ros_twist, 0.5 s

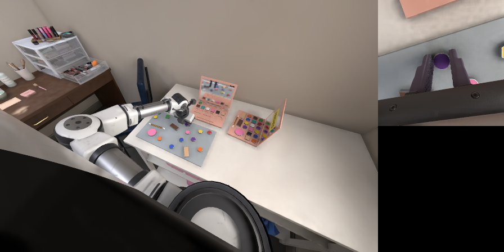R 684 255 27, 29 -3 -96, -10 -100 1, 25. Base. Camera 238 32 622, 56 27 -78, 43 -90 0

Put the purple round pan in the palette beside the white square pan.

twist: {linear: {x: 0.055, y: -0.015, z: 0.083}, angular: {x: 0.00, y: 0.00, z: 0.04}}
gripper: {position: 0.020}
cmd_vel: {linear: {x: 0.000, y: 0.000}, angular: {z: 0.000}}
